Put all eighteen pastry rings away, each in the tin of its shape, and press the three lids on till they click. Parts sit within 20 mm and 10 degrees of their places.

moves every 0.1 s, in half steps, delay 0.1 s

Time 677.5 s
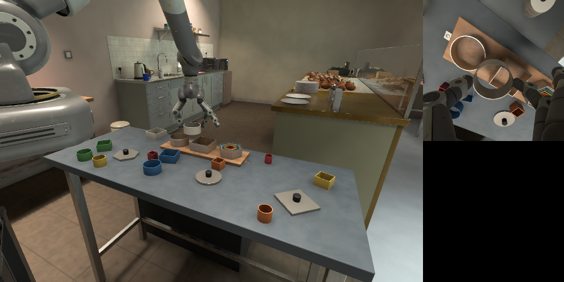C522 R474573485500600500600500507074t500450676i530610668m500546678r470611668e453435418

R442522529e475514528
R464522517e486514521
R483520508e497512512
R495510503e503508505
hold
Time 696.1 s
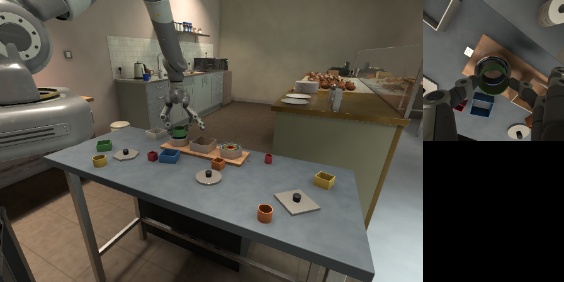C522 R462581491500600500600500507054t500460676i530611668m500538678r470610668e449440424

R500528500
R500522500
R500512500
R499504502
hold
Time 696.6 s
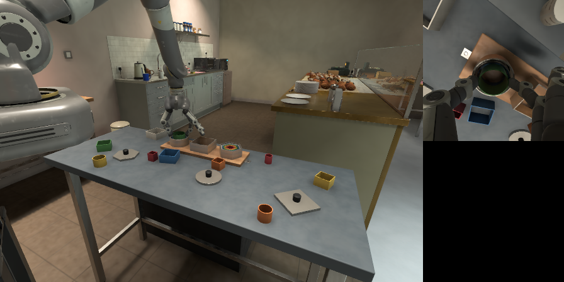C522 R462585491500600500600500507054t500460676i530611668m500538678r470610668e450443426

R500500500
hold
Rt500502500i500505497
Rt500501500i500502499m500499500
Rt500499500i500499500m500501500
Rt500498500i500498502m500502500
Rt500497500i500497502m500503500
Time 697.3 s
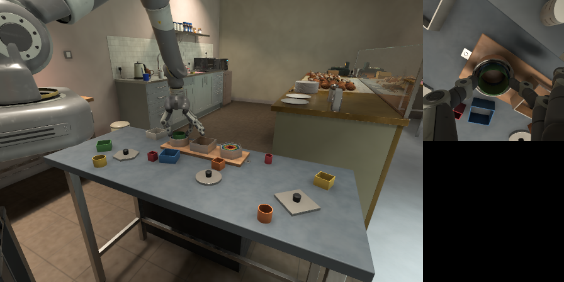C522 R462586491500600500600500507056t500459676i530611668m500539678r470610668e450443426

Ri500501500
Rt500498500
Rm500502500
Ri500499501m500502500
Rm500503500
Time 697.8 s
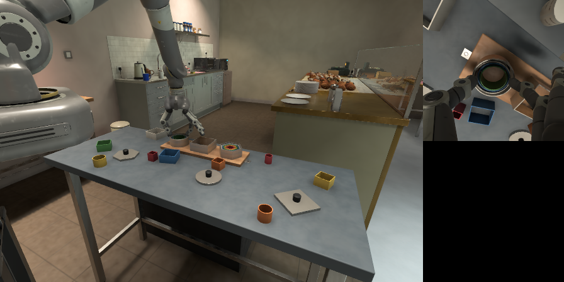C522 R462585491500600500600500507060t500457676i530612668m500540678r470610668e450443426

Ri500499500
hold
Rm500503500
R500498500
R498488499
